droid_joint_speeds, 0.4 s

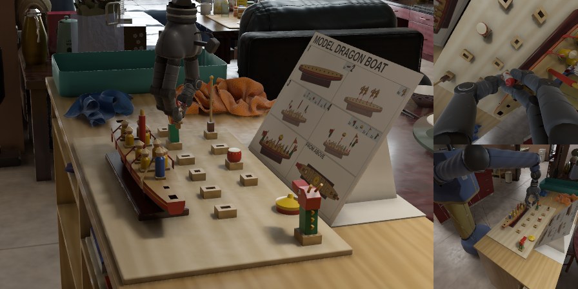R joints 109 27 -111 91 -77 19 -44, 832 -124 134, -4 3 -100, -96 -29 3, 0, tips 0 -13 176, 15 17 178, -15 2 174. Torso joints 628. Camera 41 -1227 525, 60 73 -32, 78 -62 2

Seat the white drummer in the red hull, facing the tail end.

[-0.05, -0.12, 0.10, 0.03, 0.01, 0.04, 1.72, 1.00, 0.000, 0.000, 0.000, 0.000, 0.000, 0.000, 0.000, 0.000, 0.000, -0.001]
